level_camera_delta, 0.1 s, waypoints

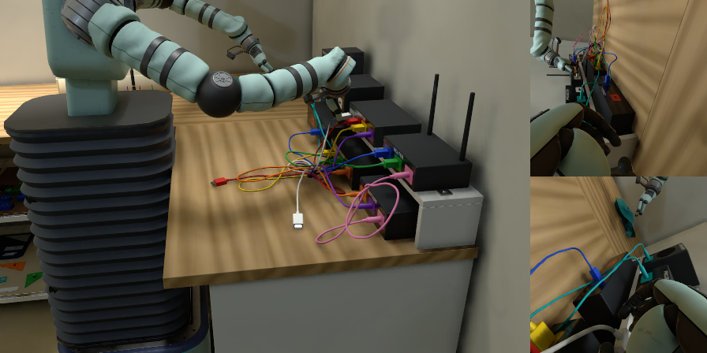R 178 413 1210, 28 95 13, -10 -10 99, 20, tips 15 15 91, 14 60 92, 6 36 57. L 17 412 1683, 60 79 14, -23 0 97, 8, tips 14 -25 90, 15 -54 92, 6 -37 62. Base. Camera 531, -1 43 90, 100 2 0

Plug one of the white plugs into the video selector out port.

R500501501498501501498t499503500i500501500m500501504 L501501501500500500499t500500500i500499500m500500499 B500501500
